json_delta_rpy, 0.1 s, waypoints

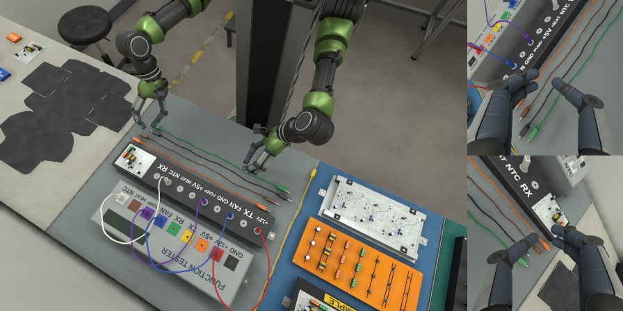R 369 -212 124, 69 5 -72, 64 -52 57, 19, tips 0 -19 145, 12 17 146, -12 18 146. L 337 135 102, 64 -39 -66, -75 -51 -43, 20, tips 0 19 145, 12 -18 147, -12 -18 147. Base. Camera 612 238 796, -37 -21 -91, -47 88 -1

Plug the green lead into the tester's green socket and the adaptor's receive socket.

{"right": {"position": {"x": -19.3, "y": -12.5, "z": -13.2}, "rotation": {"roll": -5.2, "pitch": 7.5, "yaw": 4.9}, "thumb": {"thumb_x": 0.0, "thumb_y": 1.0, "thumb_z": -0.5}, "index": {"index_x": 0.0, "index_y": -0.7, "index_z": -0.1}, "middle": {"middle_x": 0.0, "middle_y": -1.1, "middle_z": 0.0}}, "left": {"position": {"x": -4.2, "y": 40.1, "z": -5.5}, "rotation": {"roll": 10.3, "pitch": 6.4, "yaw": -2.7}, "grip": 0.15, "thumb": {"thumb_x": 0.0, "thumb_y": 0.1, "thumb_z": 0.0}, "index": {"index_x": 0.0, "index_y": -0.3, "index_z": 0.1}, "middle": {"middle_x": 0.0, "middle_y": 0.5, "middle_z": -0.5}}, "base": {"forward": 0.4, "left": 0.1, "turn_left": 0.0}}
